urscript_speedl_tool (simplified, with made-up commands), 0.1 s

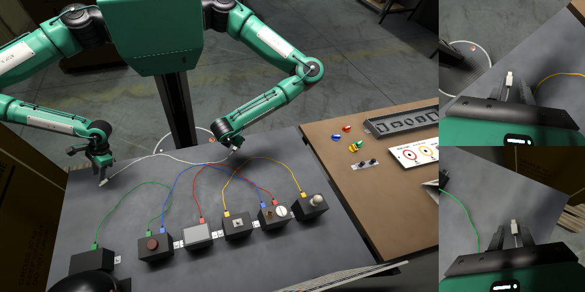R -503 758 391, -31 87 -39, -78 1 62, 34. L 72 758 561, 31 87 39, 80 -1 -60, 34. Base. Camera 831, 0 82 58, 100 1 0

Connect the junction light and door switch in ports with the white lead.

right: speedl(in_tool([-0.021, 0.001, 0.030, -0.04, 0.00, 0.06]), a=5)
right: rq_move(176)
left: speedl(in_tool([-0.010, 0.004, 0.031, 0.12, -0.06, -0.11]), a=5)
left: rq_move(176)
set_base([0.000, 0.000, 0.00])
